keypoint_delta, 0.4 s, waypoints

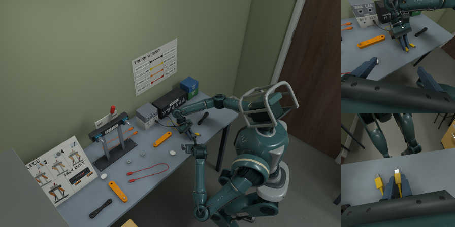R 141 1427 1216, 52 74 -42, -63 0 -78, 16. L 124 1297 1040, -12 64 76, 99 8 9, 110. Base. Camera 1443, 0 70 71, 100 1 0

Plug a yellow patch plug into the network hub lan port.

R500470508476501468491501497 L500500500 B500500500
